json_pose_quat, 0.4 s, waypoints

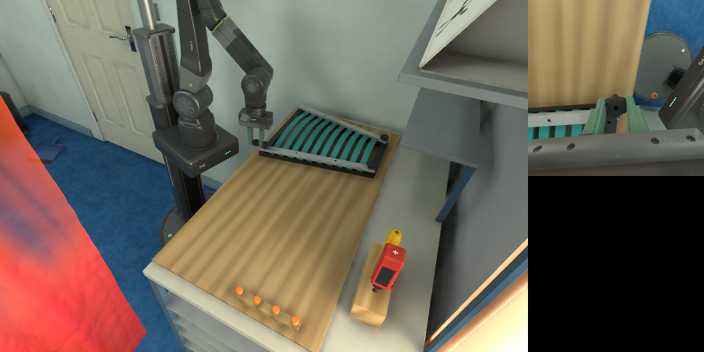R 345 64 103, 0 -1 -100, -87 -50 0, 28. Base. Camera 1010 -538 745, -53 52 -67, 69 72 1
{"arm": {"position": [0.345, 0.064, 0.103], "rotation": [0.003, 0.865, -0.501, 0.004], "gripper": 0.028}, "base": [0.000, 0.000, 0.000]}

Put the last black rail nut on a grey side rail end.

{"arm": {"position": [0.314, 0.166, 0.105], "rotation": [0.000, 0.963, -0.269, 0.002], "gripper": 0.000}, "base": [0.000, 0.000, -0.001]}
